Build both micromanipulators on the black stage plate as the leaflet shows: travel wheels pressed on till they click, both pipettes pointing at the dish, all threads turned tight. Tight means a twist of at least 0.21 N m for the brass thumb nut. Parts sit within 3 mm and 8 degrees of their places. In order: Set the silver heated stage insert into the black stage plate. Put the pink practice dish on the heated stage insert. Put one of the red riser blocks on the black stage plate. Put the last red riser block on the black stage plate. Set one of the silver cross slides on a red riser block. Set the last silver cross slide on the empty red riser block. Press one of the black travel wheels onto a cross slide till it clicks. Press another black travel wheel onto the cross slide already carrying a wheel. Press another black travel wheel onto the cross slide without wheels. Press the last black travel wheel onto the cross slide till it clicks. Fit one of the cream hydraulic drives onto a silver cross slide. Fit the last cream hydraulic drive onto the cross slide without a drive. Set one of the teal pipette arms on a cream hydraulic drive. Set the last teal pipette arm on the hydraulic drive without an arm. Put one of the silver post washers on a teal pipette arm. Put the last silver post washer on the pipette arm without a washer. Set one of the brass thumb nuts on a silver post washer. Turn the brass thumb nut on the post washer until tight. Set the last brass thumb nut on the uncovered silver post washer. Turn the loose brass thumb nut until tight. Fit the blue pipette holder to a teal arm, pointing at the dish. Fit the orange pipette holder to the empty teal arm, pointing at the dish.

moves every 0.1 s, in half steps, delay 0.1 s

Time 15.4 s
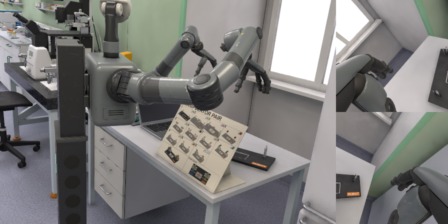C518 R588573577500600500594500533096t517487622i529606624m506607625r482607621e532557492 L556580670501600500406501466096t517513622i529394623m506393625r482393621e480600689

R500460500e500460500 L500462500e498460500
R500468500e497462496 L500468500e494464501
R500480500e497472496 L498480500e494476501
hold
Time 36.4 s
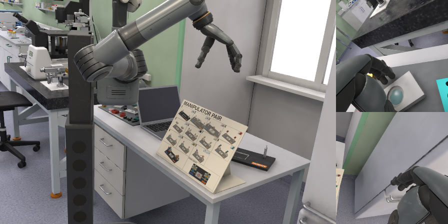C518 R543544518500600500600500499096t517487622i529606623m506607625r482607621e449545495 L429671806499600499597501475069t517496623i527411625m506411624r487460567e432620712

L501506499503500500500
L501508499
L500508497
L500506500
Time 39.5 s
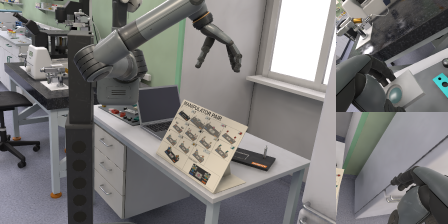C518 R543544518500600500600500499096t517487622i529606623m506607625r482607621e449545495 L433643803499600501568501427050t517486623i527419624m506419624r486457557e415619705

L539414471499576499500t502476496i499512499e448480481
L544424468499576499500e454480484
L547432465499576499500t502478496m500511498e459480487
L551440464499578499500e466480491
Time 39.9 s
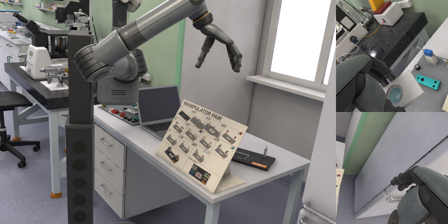C518 R543544518500600500600500499096t517487622i529606623m506607625r482607621e449545495 L443626796500600500518501402050t517486623i527419625m506419624r486457557e404615701

L554448461499578499500t502479497i499511499m500510498e470480495
L556454460499576499500e476480501
L559458460499576499500e483480508
L560462458499576496500e488480514
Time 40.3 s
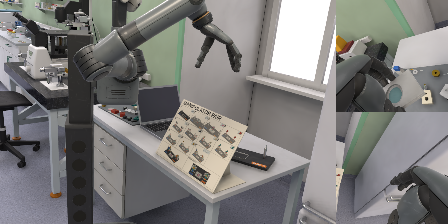C518 R543544518500600500600500499096t517487622i529606623m506607625r482607621e449545495 L456615787499600500455500411051t517486624i527419625m506419624r486457557e399610701

L561466457499576496500e494482520
L563470456499576499500t502478496
L566472456499576499500
L567476457499576499500
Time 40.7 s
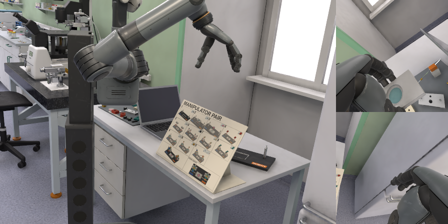C518 R543544518500600500600500499096t517487622i529606623m506607625r482607621e449545495 L470609777500600500414500449051t517486624i527419625m506419624r486457557e399606706

L568478456499576499500t502477496i499512499m500511498
L571480453497576497500
L574482450497576497500
L578486449499578499500i499512498
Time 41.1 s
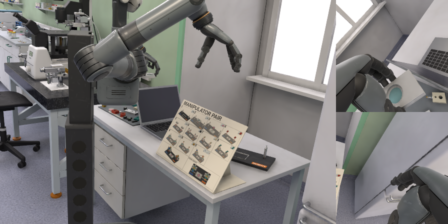C518 R543544518500600500600500499096t517487622i529606623m506607625r482607621e449545495 L485606766500600500400500504051t517486624i527419625m506419625r486457557e405602716

L583488447499576499500
L590492443499576499500
L596498440499574499500
L603504436499570499500
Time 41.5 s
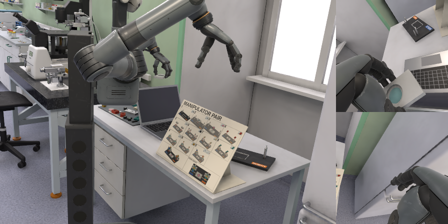C518 R543544518500600500600500499096t517487622i529606623m506607625r482607621e449545495 L503605756500600500414500552050t517486624i527420625m506419625r486457557e418597729

L607514432499558499500
L607528435500534500500
L601546441501512499500
L593570449500502497500
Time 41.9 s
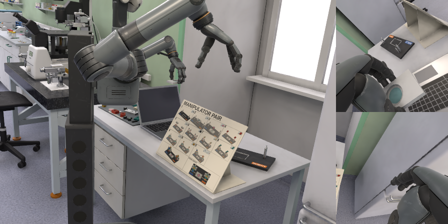C518 R543544518500600500600500499096t517487622i529606623m506607625r482607621e449545495 L526611742499600500433499575050t517486624i527420625m506419625r486457557e434593735

L575592460
L553608474
L531608483
L514592492
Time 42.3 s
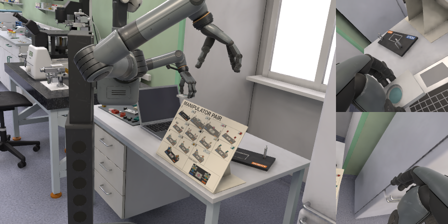C518 R543544518500600500600500499096t517487622i529606623m506607625r482607621e449545495 L538633735499600499434500575050t517486624i527420625m506419625r486457557e441600733

L504568496
L501534499
hold
L500498500
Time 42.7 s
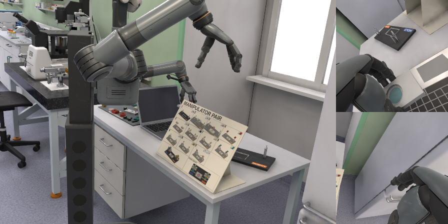C518 R543544518500600500600500499096t517487622i529606623m506607625r482607621e449545495 L539642735500600499433500574050t517486624i527420625m506419625r486457557e441603731

hold
B500500498
B500500491
B500500478
L501498499 B500500463
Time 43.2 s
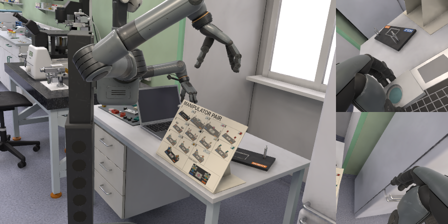C518 R539544514500600500600500496096t517487622i529606623m506607625r482607621e446545495 L543642731500600499436501577050t517486624i527420625m506419625r486457557e443603731

R499500496 L501498496 B500500450
R497500494e501506499 L501498496 B500500441
Re503508497 B500500434
L501498498 B500500428
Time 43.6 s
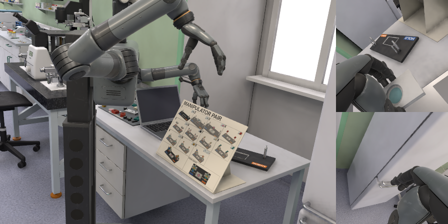C518 R523544500500600501598500480096t517487622i529606623m506607625r482607621e427546495 L561642713500600499449500586050t517486624i527420625m506419625r486457557e463603728

B500500424
R498502499 B500500423
B500500426
R498500499 B500500431
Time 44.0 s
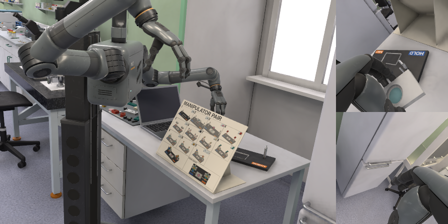C518 R495544484500600500591500459096t517487622i529606623m506607625r482607621e401546501 L580642683500600499469500595050t517486624i527420625m506419625r486457557e489603719

B500500439
B500500448
B500500460
R501500502 L499498504 B500500473
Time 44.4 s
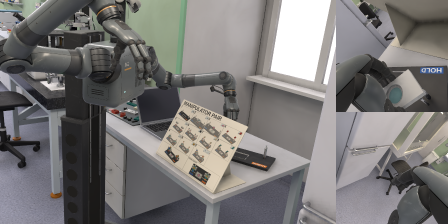C518 R472544476500600500583500444096t517487622i529606623m506607625r482607621e383546509 L590642657500600500486500599050t517486624i527420625m506419625r486457557e506603710

B500500486
R504498501e499490504 L499500504
Re500492502
hold
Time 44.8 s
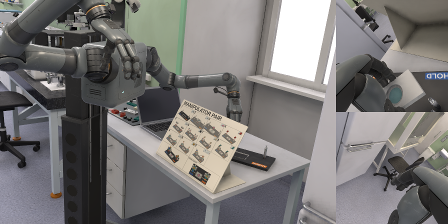C518 R470544476500600500582500442096t517487622i529606623m506607625r482607621e380545510 L591642656500600500488500599050t517486624i527420625m506419625r486457557e508603708

hold
R498502500
hold
hold
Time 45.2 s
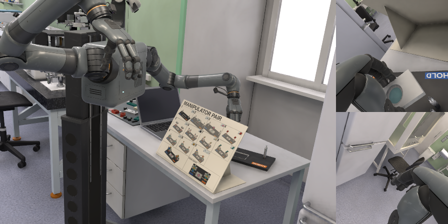C518 R471544476500600500582500442096t517487622i529606623m506607625r482607621e380545510 L591642656500600500487500599050t517486624i527420625m506419625r486457557e508603708

hold
L507500495500506500500
L518506483500516498500
L539526448500538498500
L551552416500556500500
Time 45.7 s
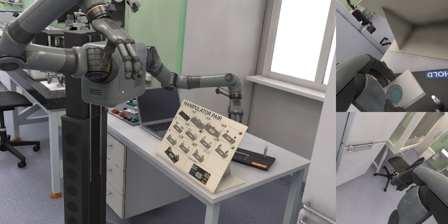C518 R470544476501600500582500443096t517487622i529606623m506607625r482607621e381545510 L596646649500600499508500600050t517486624i527420625m506419625r486457557e515603703

L536576409500566500500
L511590421500566500500
L497584453500550498500
L495562483500530498500
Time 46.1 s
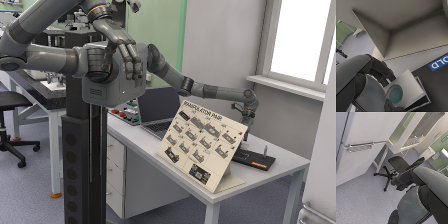C518 R471545475500600500582500442096t517487622i529606623m506607625r482607621e380545511 L599665634500600500548500588050t517486624i527420625m506419625r486457557e532604683

L496534497500514498500
L500510500
hold
hold
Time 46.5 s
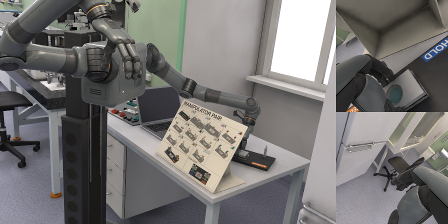C518 R471544476500600500582500442096t517487622i529606623m506607625r482607621e380545510 L599668634500600500551500586050t517486624i527420625m506419625r486457557e533605680

hold
L498498498500502498500
L497500495
L499500496
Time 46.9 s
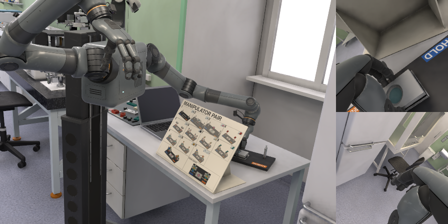C518 R471544476500600500582500442096t517487622i529606623m506607625r482607621e380545510 L599668634501600500552499586050t517486624i527420625m506419625r486457557e532605680

hold
hold
L498500500
L498502500
L500504500
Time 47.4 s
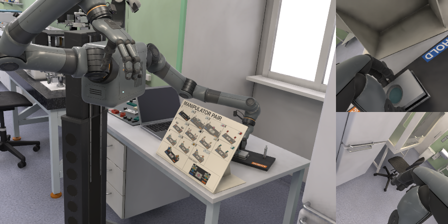C518 R471544476500600500582500442096t517487622i529606623m506607625r482607621e380545510 L599668633501600500552499586050t517486624i527420625m506419625r486457557e532605680

L500504500
L500506500
L500506500
L500506500
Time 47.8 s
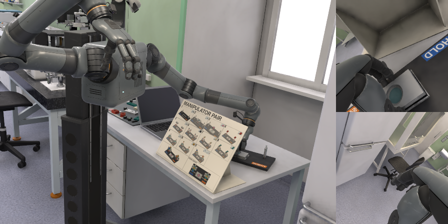C518 R470544476500600500582500442096t517487622i529606623m506607625r482607621e380545510 L599669633501600500552499586050t517486624i527420625m506419624r486457557e533605680

L500498500
hold
hold
hold
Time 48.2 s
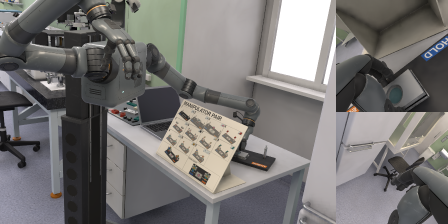C518 R471544476500600500582500442096t517487622i529606623m506607625r482607621e380545510 L599669633501600500552499586050t517486624i527420625m506419625r486457557e532605680

hold
hold
L500500500t501488499i500506500m500506499
Lt500501500i500501500m500501500
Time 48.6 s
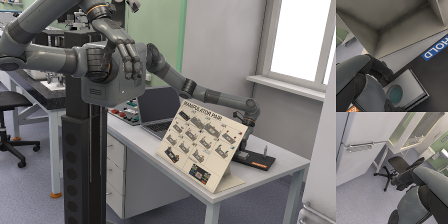C518 R470544476500600500582500442096t517487622i529606623m506607625r482607621e380545510 L599669633501600500552499586051t517487624i527419625m506419625r486457557e533605680

Li500499500m500499500
Lt500501500i500498500m500498500
Lt500501500i500497500m500497500
Lt500502500i500497500m500497500
Lt500505500i500496500m500496500r500501504
